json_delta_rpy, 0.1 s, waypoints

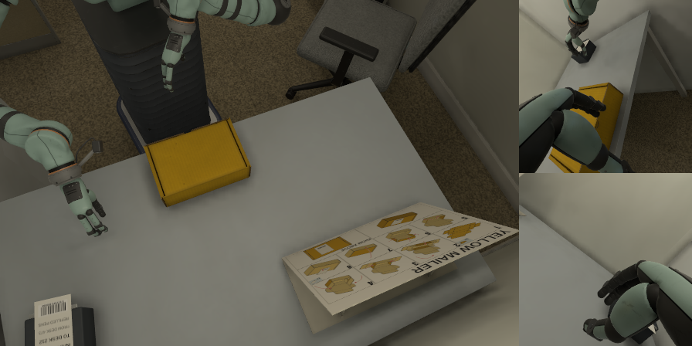R 599 -342 922, 39 8 -92, 90 -24 37, 31, tips 13 17 104, 17 61 106, 3 61 106. L 341 -23 956, 0 0 -100, -66 75 0, 81, tips 12 10 103, 18 -88 105, 3 -90 105. Base. Camera 941 -193 1760, -29 24 -93, 52 85 6

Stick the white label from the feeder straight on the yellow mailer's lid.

{"right": {"position": {"x": 13.0, "y": -53.8, "z": -6.6}, "rotation": {"roll": -6.5, "pitch": -8.7, "yaw": -8.0}, "thumb": {"thumb_x": 0.0, "thumb_y": -0.1, "thumb_z": 0.3}, "index": {"index_x": 0.0, "index_y": 0.2, "index_z": 0.0}, "middle": {"middle_x": 0.0, "middle_y": 0.2, "middle_z": 0.1}}, "left": {"position": {"x": -0.1, "y": -0.3, "z": 0.0}, "rotation": {"roll": 0.1, "pitch": 0.2, "yaw": -0.5}, "thumb": {"thumb_x": 0.2, "thumb_y": -0.5, "thumb_z": 0.5}, "index": {"index_x": 0.1, "index_y": -0.1, "index_z": -0.2}, "middle": {"middle_x": -0.1, "middle_y": 0.0, "middle_z": 0.0}}, "base": {"forward": -0.7, "left": -0.8, "turn_left": 0.0}}
